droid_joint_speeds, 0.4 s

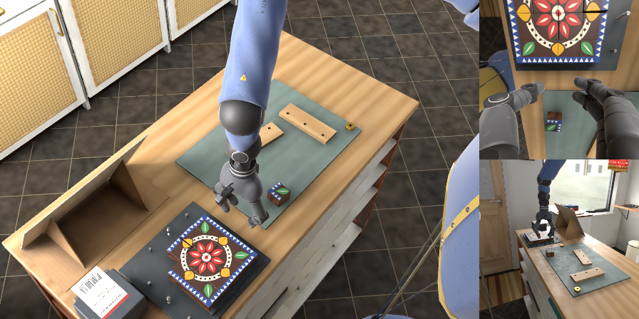R joints 109 12 -140 118 -41 -3 -147, 596 -45 92, 1 1 -100, 90 -44 0, 52, tips 0 -38 177, 15 37 178, -15 37 178. Torso joints 855. Base. Camera 396 609 1189, 18 -58 -79, -95 -31 1

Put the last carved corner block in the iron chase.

[0.07, 0.31, -0.22, 0.35, 0.05, -0.28, -0.06, 0.66, 0.000, 0.000, 0.000, 0.000, 0.000, 0.000, 0.000, 0.000, 0.000, 0.001, 0.000, 0.000, 0.000]
